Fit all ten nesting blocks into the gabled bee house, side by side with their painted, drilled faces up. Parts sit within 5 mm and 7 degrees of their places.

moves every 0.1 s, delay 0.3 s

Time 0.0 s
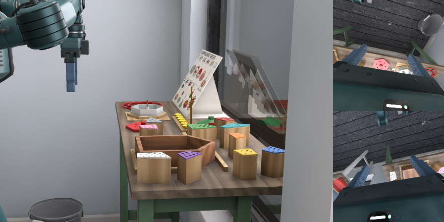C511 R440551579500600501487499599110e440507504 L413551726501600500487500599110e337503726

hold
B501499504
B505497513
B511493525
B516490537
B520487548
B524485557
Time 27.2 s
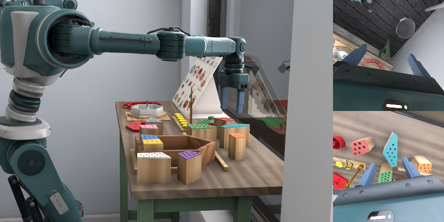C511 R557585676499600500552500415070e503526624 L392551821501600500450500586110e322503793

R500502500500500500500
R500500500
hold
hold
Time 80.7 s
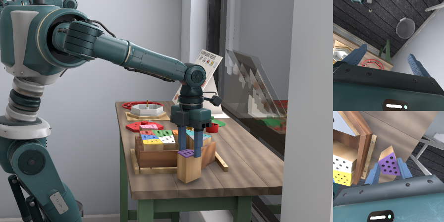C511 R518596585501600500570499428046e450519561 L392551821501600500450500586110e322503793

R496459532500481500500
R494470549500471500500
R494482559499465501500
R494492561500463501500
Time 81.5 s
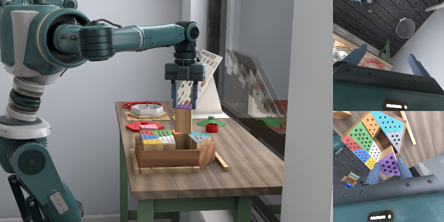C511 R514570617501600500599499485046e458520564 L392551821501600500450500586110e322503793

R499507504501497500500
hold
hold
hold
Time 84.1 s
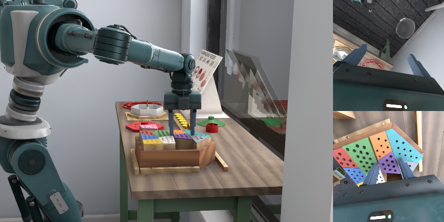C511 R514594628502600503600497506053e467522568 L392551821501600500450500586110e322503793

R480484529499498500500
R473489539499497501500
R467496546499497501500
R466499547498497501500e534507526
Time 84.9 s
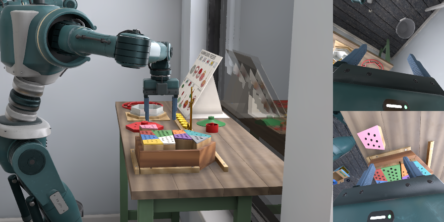C511 R495587654501600500599499513076e479525578 L392551821501600501450500586110e322503793

R495504506
R499503501
hold
hold
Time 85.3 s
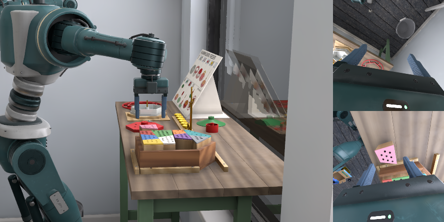C511 R488589664500600499599500515076e488528588 L392551821501600500450500586110e322503793

hold
R500501500501500500500
R499503500
R498508500
R498514500501500499500
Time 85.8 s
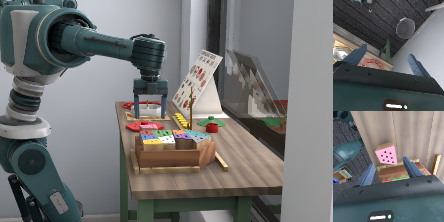C511 R488589664500600500599500515076e488529589 L392551821501600500450500586110e322503793

R499517500
R500516499
R500512500
R500506500
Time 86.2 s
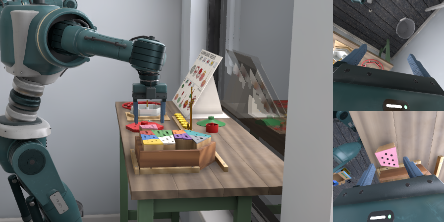C511 R487594664501600501599499515076e488530588 L392551821501600500450500586110e322503793

R500502500
hold
hold
R500500500500500500462
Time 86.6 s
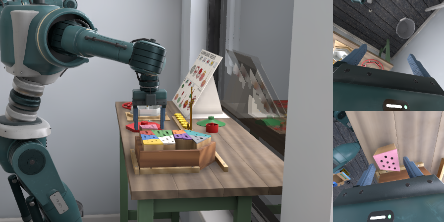C511 R487598664501600501599499515076e488531588 L392551821501600500450500586110e322503793

hold
hold
hold
hold
hold
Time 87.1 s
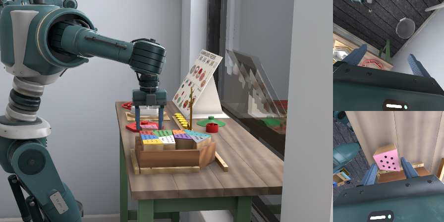C511 R487598664501600501599499515059e488532588 L392551821501600500450500586110e322503793

R500498500
R500494500
R500484500
R500470500500501500500
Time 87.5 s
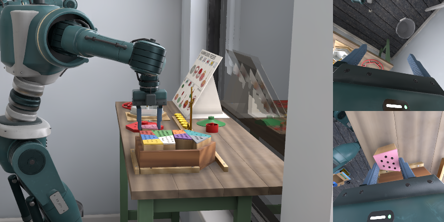C511 R487598664501600501599499515053e488532588 L392551821501600500450500586110e322503793

R501461498500505500500
R503457494500511500500
R507463489500520500500
R510474484499530500500
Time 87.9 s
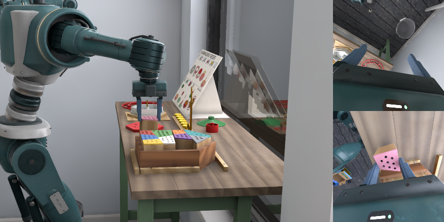C511 R487588664501600502599499513053e488529588 L392551821501600500450500586110e322503793

R511485480499537500500
R512494478500541500500
R513498478500542499500
R512500478500542499500
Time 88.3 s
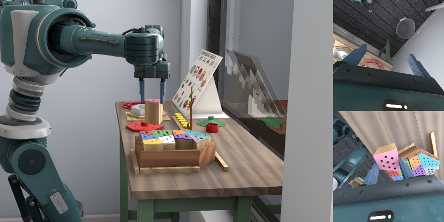C511 R490574658501600501597499476053e484524583 L392551821501600500450500586110e322503793

R512500477500542500500
R512500477500542500500
R512500478500542499500
R513500478500542499500
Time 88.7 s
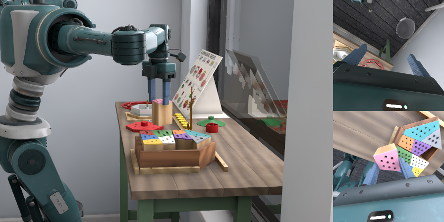C511 R496573648502600501563499422053e476523576 L392551821501600500450500586110e322503793

R513499478500542500500
R512499478500542500500
R512500478500542500500
R512500478501542500500e488501493
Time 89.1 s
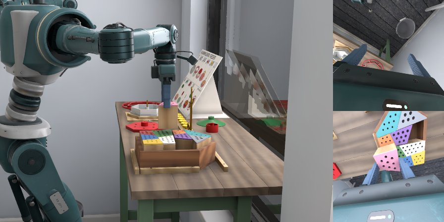C511 R502573638502600500503500400053e469521570 L392551821501600500450500586110e322503793

R512499477500542500500e489501494
R512499477500542500500e491500494
R512500478500542499500e491499495
R512500479500541499500e492500496
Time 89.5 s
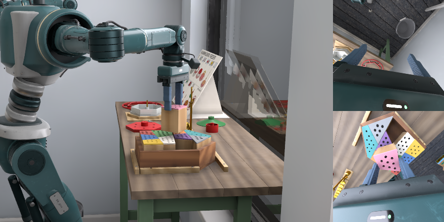C511 R507574628501600500441501419053e463521567 L392552821501600500450500586110e322503793

R511501481500536500500
R508503486500528500500
R505504491500518500500
R502504495500508500500
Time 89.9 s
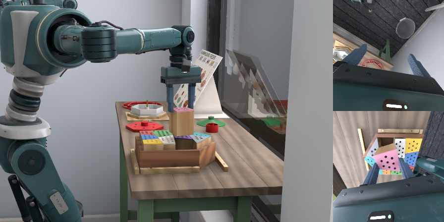C511 R513573618502600500405501470053e459521564 L392551821501600500450500586110e322503793

R501502499500503500500
R500501500
R500500500
hold
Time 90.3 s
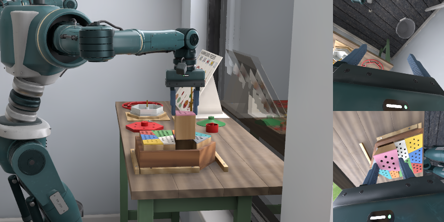C511 R515575614501600500400501493053e458520564 L392551821501600500450500586110e322503793

hold
R500501501
R501503502501499501500
R501504501
R500505500
R500505500
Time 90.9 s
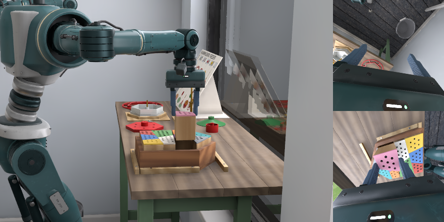C511 R515576615501600500400501493053e458520564 L392551821501600500450500586110e322503793

R500503500
R500501500
hold
hold
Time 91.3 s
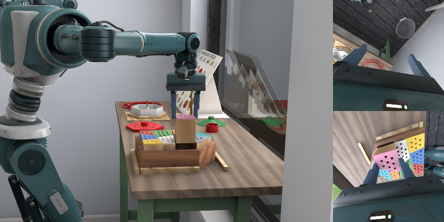C511 R515578615500600500400500493053e459520564 L392551821501600500450500586110e322503793

R500505500
R500510500
R500516500
R500520500
R500521501
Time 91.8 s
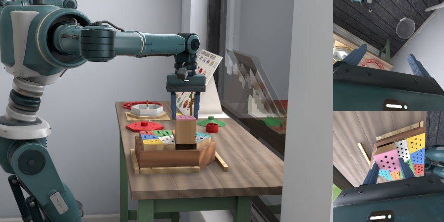C511 R515579615500600500400500493053e459520564 L392551821501600500450500586110e322503793

R500520501
R500516500
R500512500
R500508500
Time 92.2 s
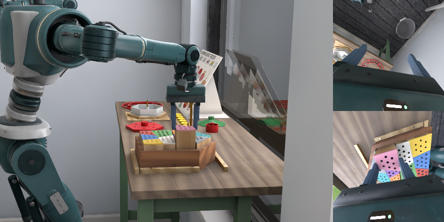C511 R515588615500600500400500492053e459520565 L392551821501600500450500586110e322503793

R500504500500500500510
R500502500500500501507
hold
hold
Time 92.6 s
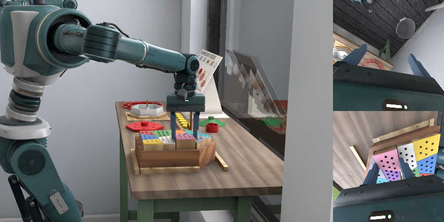C511 R515593615500600500400500492053e461521565 L392551821501600500450500586110e322503793

hold
hold
R496495500
R489488499500500500540
R475475496500500499540
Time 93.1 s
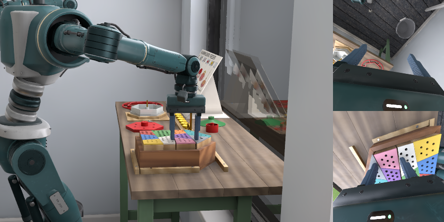C511 R515594615500600500400500492060e461521565 L392551821501600500450500586110e322503793

R462462495500500499540e461496485
R455455494500500500539
R456453495
R468453496
